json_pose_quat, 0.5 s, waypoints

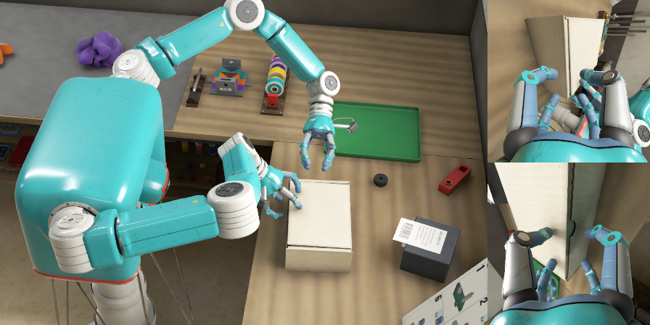R 446 98 83, 59 6 -81, -63 66 -41, 65, tips 0 -39 123, 39 0 124, 0 39 123, -38 0 123. L 510 214 109, -2 -85 -53, 70 -39 60, 47, tips 0 31 123, 30 0 123, 0 -30 123, -30 0 123. Base. Camera 487 -1188 1454, -8 72 -69, 99 11 -1
{"right": {"position": [0.446, 0.098, 0.083], "rotation": [0.294, -0.401, 0.862, -0.104], "gripper": 0.065, "thumb": [0.000, -0.039, 0.123], "index": [0.039, 0.000, 0.124], "middle": [0.000, 0.039, 0.123], "ring": [-0.038, 0.000, 0.123]}, "left": {"position": [0.510, 0.214, 0.109], "rotation": [0.446, 0.811, 0.326, -0.193], "gripper": 0.047, "thumb": [0.000, 0.031, 0.123], "index": [0.030, 0.000, 0.123], "middle": [0.000, -0.030, 0.123], "ring": [-0.030, 0.000, 0.123]}, "base": [0.000, 0.000, 0.000]}

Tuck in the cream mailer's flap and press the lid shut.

{"right": {"position": [0.446, 0.098, 0.075], "rotation": [0.293, -0.401, 0.862, -0.104], "gripper": 0.064, "ring": [-0.034, 0.000, 0.123]}, "left": {"position": [0.542, 0.197, 0.124], "rotation": [0.421, 0.843, 0.319, -0.106], "gripper": 0.050, "thumb": [0.000, 0.032, 0.123], "index": [0.032, 0.000, 0.123], "middle": [0.000, -0.031, 0.123], "ring": [-0.031, 0.000, 0.123]}}
